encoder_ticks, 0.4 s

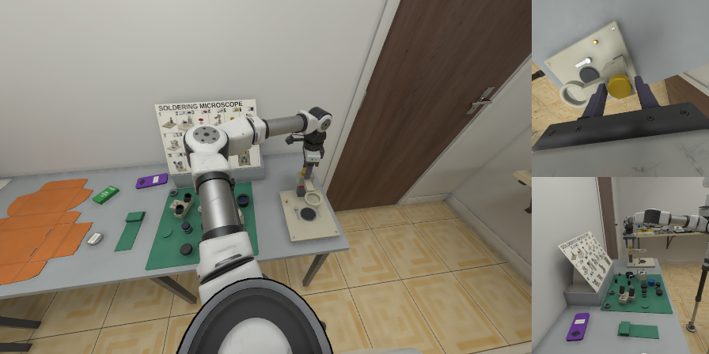R joints -18 102 97 88 78 84 -148, 748 -243 171, 0 1 -100, 98 -19 0, 49. Torso joints 628. Base. Camera 250 -11 671, 69 -9 -72, -13 -99 0
1841,3208,3153,3054,2932,3001,365,49,628,0,0,2048

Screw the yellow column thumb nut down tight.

1838,3207,3151,3056,2930,2999,366,0,628,0,0,2048
